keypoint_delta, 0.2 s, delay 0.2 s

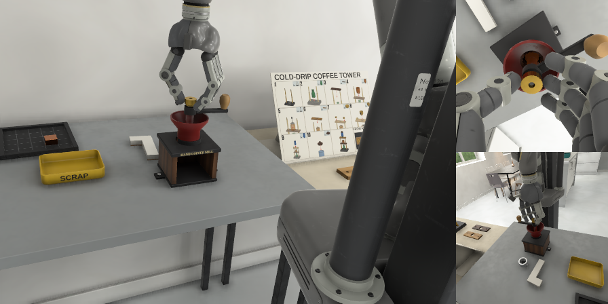R -59 288 889, 0 100 0, 99 0 -16, 28, tips 0 -27 176, 30 24 178, 0 25 178, -30 24 178. Camera 491, 4 43 90, 100 -9 0

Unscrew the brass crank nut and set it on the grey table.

R499500500520501490480501511t500519493i500489497m500490497r500491498
